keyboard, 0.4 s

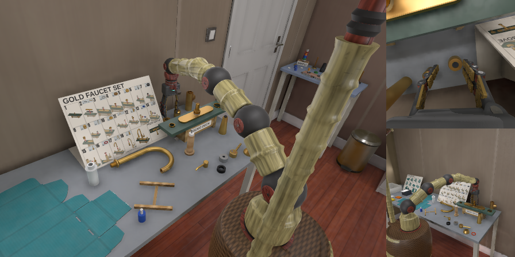R -65 739 1207, 1 100 0, -82 1 -57, 68. Base. Camera 818, 5 57 82, 100 -9 0

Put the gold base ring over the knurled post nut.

> a9 f11 s1
